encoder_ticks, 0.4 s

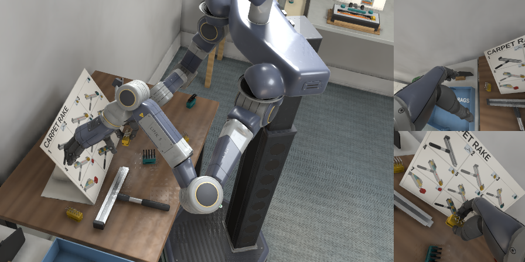R joints 42 23 -92 110 -12 -98 71, 409 -88 132, 0 0 -100, 93 -36 0, 17, tips 15 31 124, 23 64 125, 6 63 125, -10 42 56, -22 41 52. L joints 41 71 -58 103 47 -98 41, 534 189 360, 0 0 -100, -100 0 0, 96, tips 15 12 123, 21 -106 124, 4 -106 125, -13 -107 122, -28 -104 102. Torso joints 685. Base. Camera 525 1011 1238, -24 -68 -69, -97 24 10
2523,2311,1003,3305,1906,930,2851,17,15,31,124,23,64,125,6,63,125,-10,42,56,-22,41,52,2517,2852,1388,3216,2580,936,2511,96,15,12,123,21,-106,124,4,-106,125,-13,-107,122,-28,-104,102,685,0,0,2048

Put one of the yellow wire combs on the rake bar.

2434,2282,1039,3230,1863,934,2942,3,16,43,120,23,57,123,6,57,123,-10,42,56,-21,41,52,2517,2852,1388,3216,2580,936,2510,96,15,12,123,21,-106,124,4,-106,125,-13,-107,122,-28,-104,102,685,0,0,2048
